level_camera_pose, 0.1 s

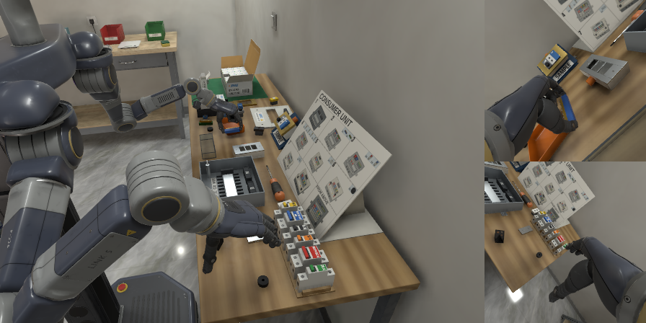R -25 430 360, 0 100 0, 81 0 58, 96, tips 15 -12 123, 21 106 124, 4 106 125, -13 107 122, -28 104 102. L -62 599 1132, 19 98 2, -98 19 8, 40, tips 15 -7 124, 15 -81 125, 6 -45 63, -10 -42 56, -22 -41 51. Base. Camera 656, -2 56 83, 100 4 0
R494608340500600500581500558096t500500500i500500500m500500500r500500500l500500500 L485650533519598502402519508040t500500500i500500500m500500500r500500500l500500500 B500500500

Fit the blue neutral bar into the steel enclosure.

L484650532525597507405523520025t501477498i502522496l501501501
